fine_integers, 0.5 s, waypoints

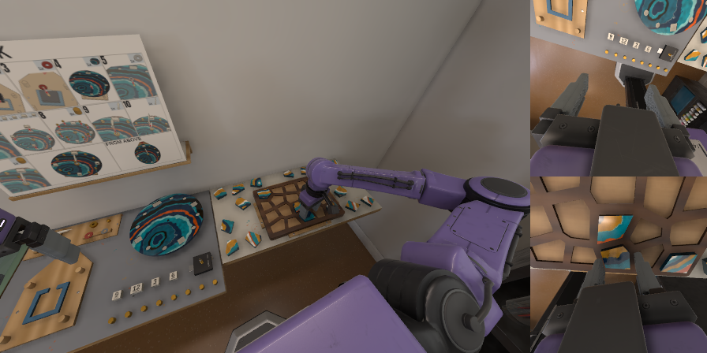R 381 -340 57, 0 0 -100, 16 -99 0, 50. L 373 276 312, 0 0 -100, 0 -100 0, 94. Base. Camera 123 -34 630, 62 -30 -72, -43 -90 0
38144,-34038,5745,31290,2496,42,4968,37300,27595,31198,31413,1,-1,9400,0,0,0

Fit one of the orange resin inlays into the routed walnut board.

34825,-52026,6295,31222,3680,-21,4668,37288,27573,31205,31417,2,11,9400,-1,2,5
